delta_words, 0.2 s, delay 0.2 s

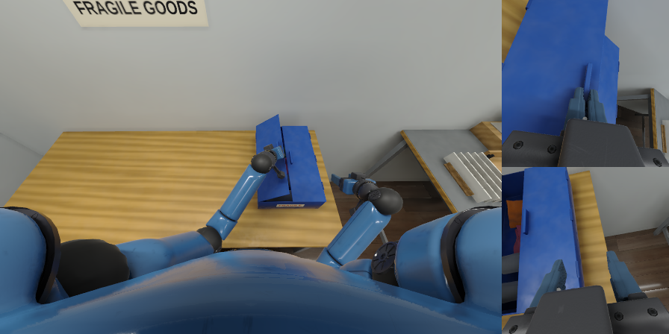R 375 603 325, 0 71 71, 100 -1 0, 60. L 127 630 485, 40 58 71, 82 -57 1, 8. Base. Head 0 58. Camera 830, 0 85 53, 100 0 0

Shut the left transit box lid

R near 1 tipaway 0 L right 23 down 22 near 1 cw 1 tipleft 15 close 2 B500500500
